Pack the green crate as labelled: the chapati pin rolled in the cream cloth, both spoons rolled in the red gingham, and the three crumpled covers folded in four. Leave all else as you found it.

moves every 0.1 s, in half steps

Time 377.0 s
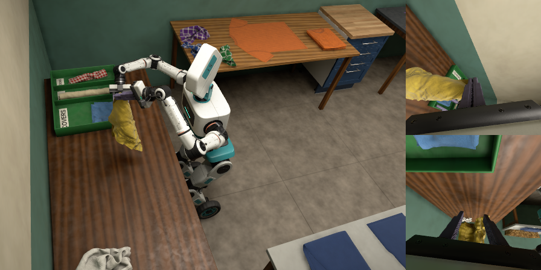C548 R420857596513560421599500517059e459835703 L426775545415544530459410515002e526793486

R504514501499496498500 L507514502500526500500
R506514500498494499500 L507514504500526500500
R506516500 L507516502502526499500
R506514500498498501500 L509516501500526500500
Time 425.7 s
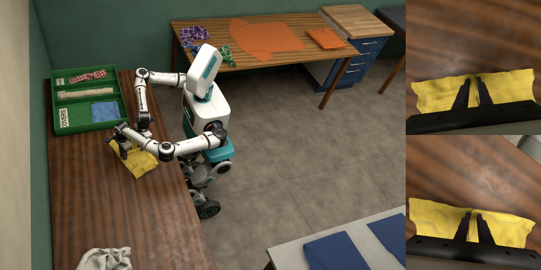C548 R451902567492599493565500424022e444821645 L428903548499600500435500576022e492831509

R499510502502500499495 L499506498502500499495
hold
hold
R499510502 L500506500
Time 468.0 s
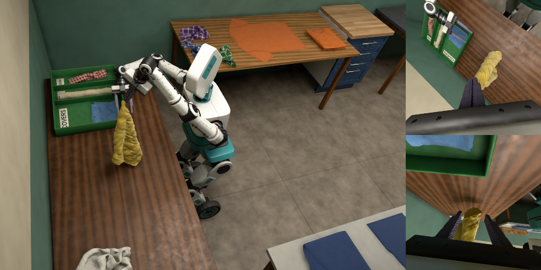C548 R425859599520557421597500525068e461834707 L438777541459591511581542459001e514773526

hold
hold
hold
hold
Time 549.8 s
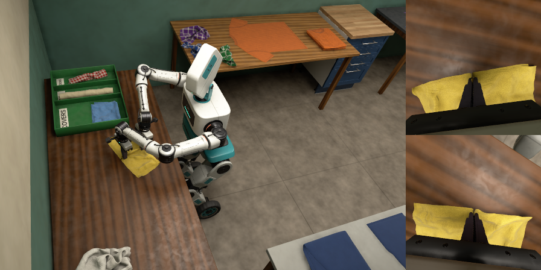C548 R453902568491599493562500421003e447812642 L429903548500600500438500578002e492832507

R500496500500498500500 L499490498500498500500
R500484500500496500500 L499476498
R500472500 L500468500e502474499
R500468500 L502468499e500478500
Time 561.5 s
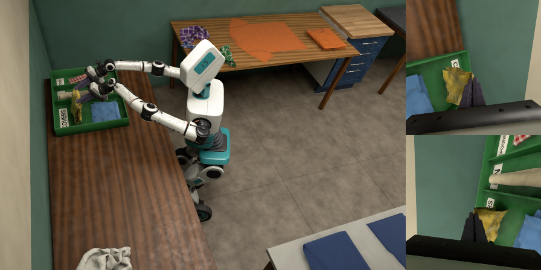C548 R342855639423555469552583519002e467826676 L352855610417555489448417481003e464820567

R509526503501500496500 L511524503501500498500
R512524505 L511524503501500498500
R521522508503500495500e507496536 L521524506502500493500
R533522513504500493500 L533522511501500491500
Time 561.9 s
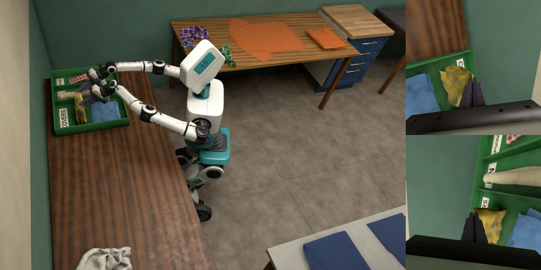C548 R345860640424558470555581520002e468828681 L355860611419557489445419480003e463821565

R538520514503500491500 L538520514501500491500e500488485
R538522514501500491500 L536520514504500493500
R538522514501500491500 L535520512503500491500
R538522514503500491500 L537520512503500491500
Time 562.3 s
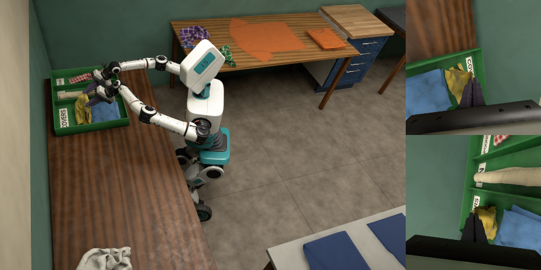C548 R353865643428563471560577521002e471827692 L363865614423563491440423479003e462819561

R535520512503500491500 L535520512503500491500
R533522511503500491500 L533522513504500493500
R533522511504498493500 L533524513502500493500
R533522513502498493500 L533524511501500491500
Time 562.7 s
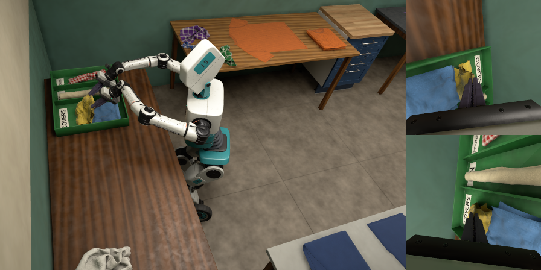C548 R361870646432569473564573523002e474826698 L371870617426567492436427477003e462819559

R533522513501500491500 L535522510501500491500
R533524511501500491500 L533522511504500493500
R533522511504500493500e513496521 L533522511504500493500
R533524513504500493500e510492518 L533524513501500491500
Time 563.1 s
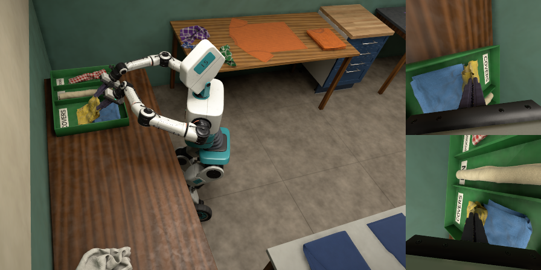C548 R368875649436573474569569524002e476826703 L379875619430572494432431475003e461820558

R531524513503500491500 L533526513501500489500e501500504
R531528512503500489500 L533528511503498489500
R533528511503500489500 L531528512503498489500
R533530511505500488500 L533530511503498489500
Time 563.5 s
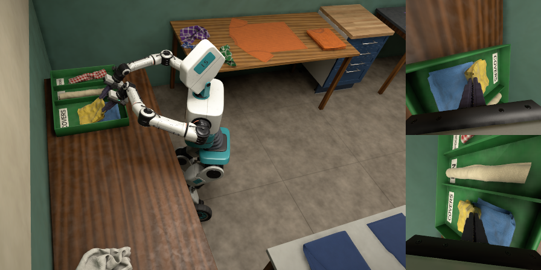C548 R376881651442578476573563526002e479826707 L386881622437577495426438474002e461821558

R531528512505500488500 L531526512503498489500
R530528510503500489500 L531528512503498489500
R533530511503500491500 L533530511500500487500
R531528512505500490500 L533528511501500489500
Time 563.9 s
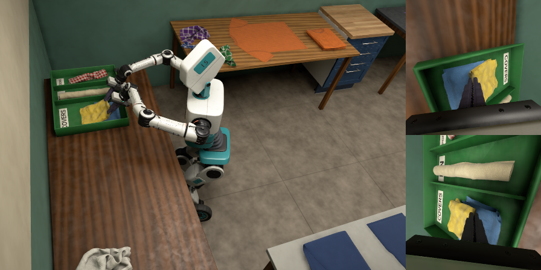C548 R383887654449583478578556528002e480827709 L393887624444582495422445472002e461824559

R528522510505500488500 L528522510503500491500
R526520509503500489500 L526520509503500491500
R524518509501500491500 L523518508503500491500
R523518508501498491500 L523518508503500491500
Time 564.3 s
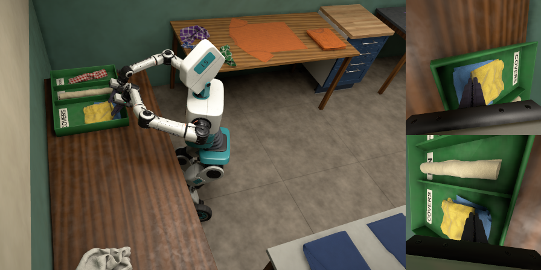C548 R388892656455587480582549529002e481828711 L399892627449586497418451471002e461826559

R523518508503498491500 L523518508503500491500
R521516508504500493500 L521516508503500491500
R514510506 L514510504
R505504503501500498500
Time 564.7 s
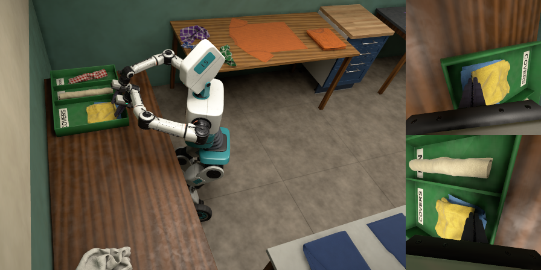C548 R393895658460590482585544530002e482828712 L403895628454589499415456470002e461828559

L500500500
hold
hold
R500500500505500488509 L500500500505500488510
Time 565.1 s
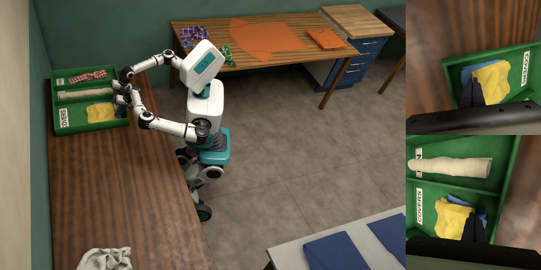C548 R393895658460590482585543530002e482828711 L403895628454589499415456470002e461828559

R500502500508500477515 L502502501509500476515
R502500499506500479500 L502502499508500479500e501500502
R506500500505500488519 L504500501504500486519
R507498502504500493500 L506498505501500491500
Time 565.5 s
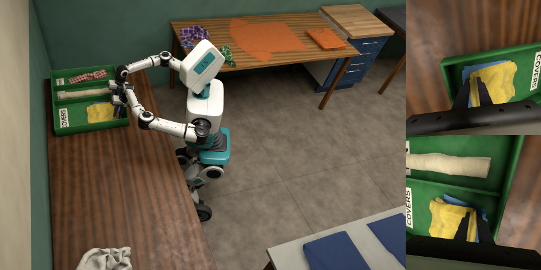C548 R394896658473595486590530532021e477827704 L404895628468595504410471468021e461828560

R507500502503500491500 L507500502502500493500
R507498504505500490500 L509498501503500491500
R508492506505500488500 L509492503505500488500
R512476505506500486500e487482472 L512478507506500486500
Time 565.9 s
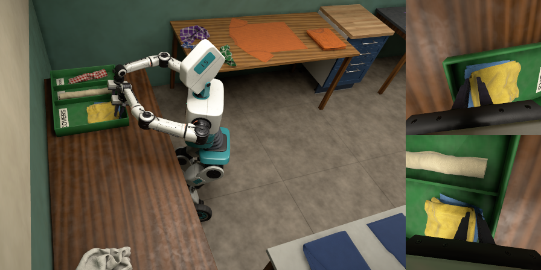C548 R395895659481598489592521533021e475826700 L406895629475597506408478467021e461829560

R513464502506500486504e489476472 L514464506506500486504
R508458500503500491500e494476479 L507458502503500491500
R500458500501500496508 L500458500501500496508
R498458501 L498458501
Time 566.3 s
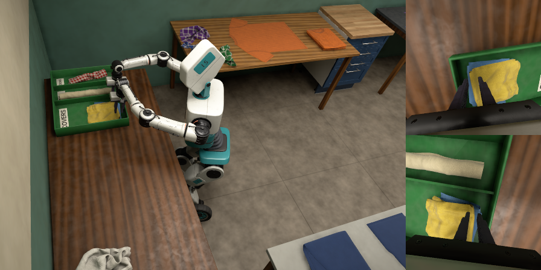C548 R397886659488599492593514534021e473821695 L407886630483598509407486467029e462825562

R496456499501500502518 L497456497499500502510
R489454497499500504500 L493454485497500505500
R482450495496500507500 L488450474496500507500
R479448494497500509500 L487448471497500509500
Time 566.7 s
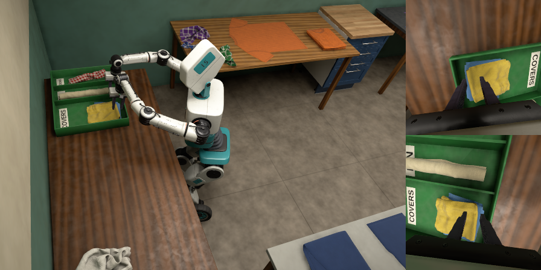C548 R395876658485598491593517533039e473817694 L406875627479598507407483467039e462820560

R480448496497502511500 L489448470497500509500
R480448496497500511500 L489448470497500509500e503466476
R479452498497500509500e503476491 L487452472497500509500
R487470498 L493472483
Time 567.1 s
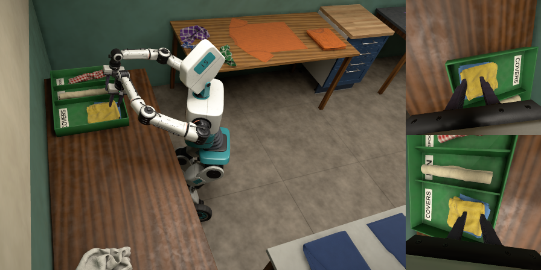C548 R390864658478597489591525532039e474813692 L403864620472596505409475468039e462813555

hold
L498500501
hold
L502500493501498502503
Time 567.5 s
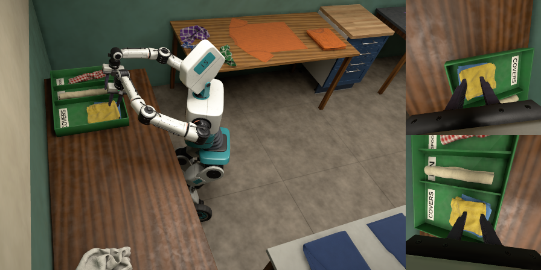C548 R390863657477597488591525532039e474812692 L403863620472596505409475468039e462813555

L512504457501486502500
L523506418504472501500
L528508401507468502500
L530506401505468503500e510498397
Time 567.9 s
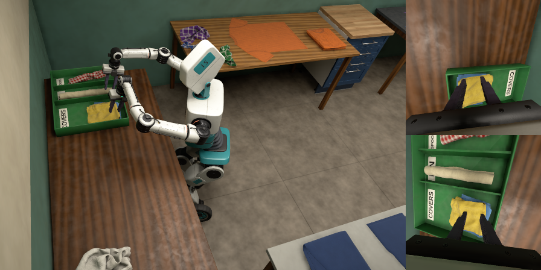C548 R390863657477597488591525532039e474812692 L407864605469595503416474452042e462813537

L531506403504468501500e517496405
L530508401504468501503e523502409
L528508399504468501500e526506415
L528508401504466501500e530510420
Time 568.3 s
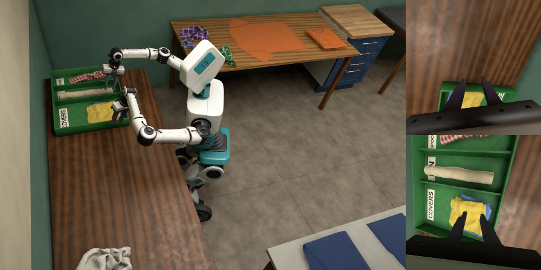C548 R390863657477597488591525532039e474812692 L413866583466594498431474432045e467814516

L531508403504466501500e535510422
L530508401504468501503e542506425
L530506401504468501500
L530506401504468501500
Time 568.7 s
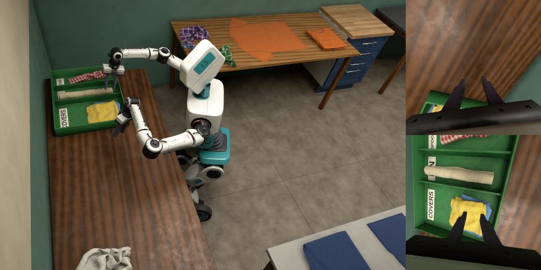C548 R390863657477597488591525532039e474812692 L420867561466594494451477416048e476816498

L528508401504468501500
L528508401504468501503
L531506403504468501500
L531506403504468501500
